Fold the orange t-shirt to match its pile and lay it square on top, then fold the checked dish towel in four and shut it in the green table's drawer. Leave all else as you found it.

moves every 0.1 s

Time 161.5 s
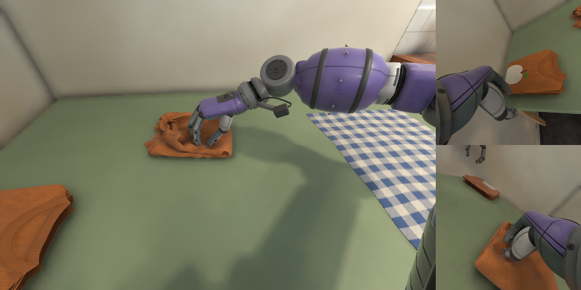C541 R491577343466594496407466490012t515533624i521561625m504561625r487561621e592532314 L409554246500600500558500419035t515478624i521428625m504428625r488427621e399530159 E457540

R498501499t501493501i500503500
R498502499t501492501i500503501m500504500r500503500
R498502499t501492501
R498501500t501491501i500503500m500503500r500504500
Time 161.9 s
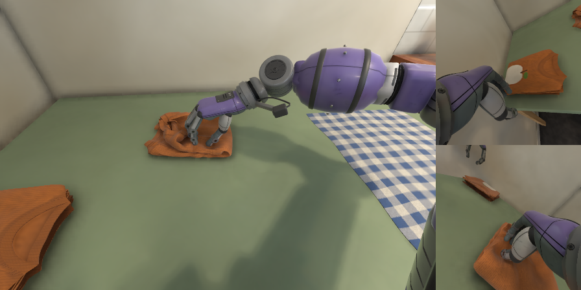C541 R490576343465594496407465489020t515529624i521565625m504565625r487565621e592532314 L409554246500600500558500419035t515478624i521428625m504428625r488427621e399530159 E457540

R498501500t501491501i500502500
R498502500t501490500i500504500m500503500r500504500
R498502499t501490500r500502500
R498501499t501489500i500504500m500504500r500503500
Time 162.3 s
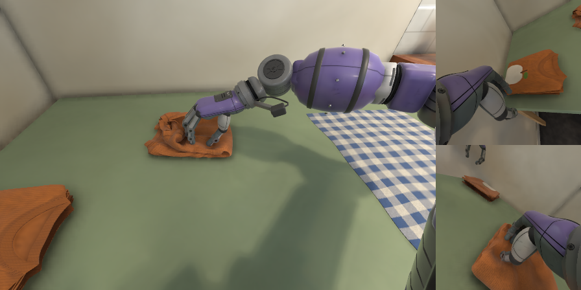C541 R489576343465594496407465489028t515525623i521568625m504568625r487569621e591533314 L409554246500600500558500419035t515478624i521428625m504428625r488427621e399530159 E457540

R498501499499500501500t501490501i500502500
R498501500t501489501i500503500m500503500r500503500
R498502500m500502500
R498502499t501489501i500503500m500503500r500503500
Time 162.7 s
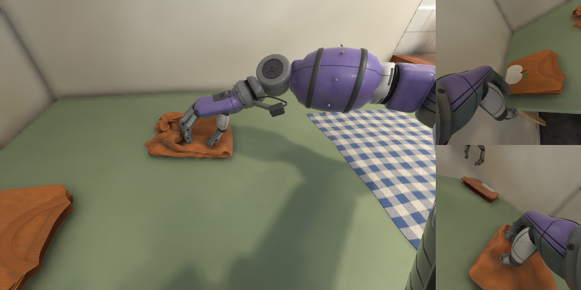C541 R488576343464593496407464489036t515520624i521572625m504571625r487572622e591533315 L409554246500600500558500419035t515478624i521428625m504428625r488427621e399530159 E457540

R498502499t500490501
Rt500489501i500503500m500504500r500504500
R499502500
R499502500t501489500i500504500m500503500r500503500
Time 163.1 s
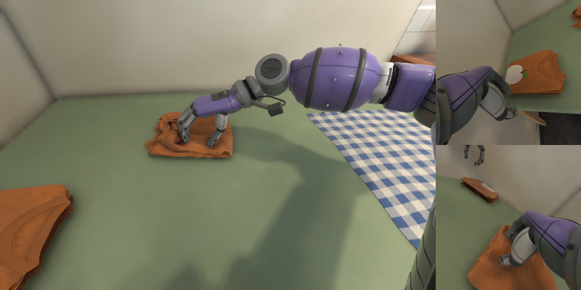C541 R487575343464593496407464489043t515517624i521574625m504575625r487575622e591533315 L409554246500600500558500419035t515478624i521428625m504428625r488427621e399530159 E457540

R498502500r500502500
Rt501488500i500504500m500503500r500503500
R499502500500500499500i500502500
R499502500t501489500i500503500m500503500r500504500
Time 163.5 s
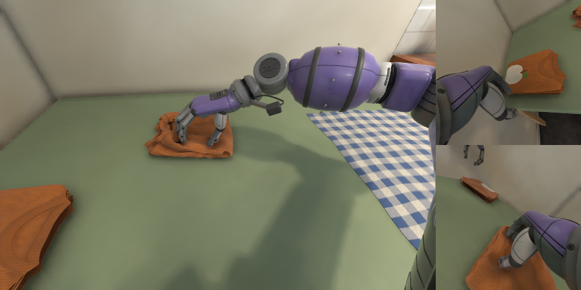C541 R486575343465594496407465489051t515512624i521579625m504579625r487579622e590533316 L409554246500600500558500419035t515478624i521428625m504428625r488427621e399530159 E457540

R498502500
R498502500t501489499i500503500m500503500r500503500
R498502499500500499500r500502500
R498502499t500489499i500504500m500504500r500503500
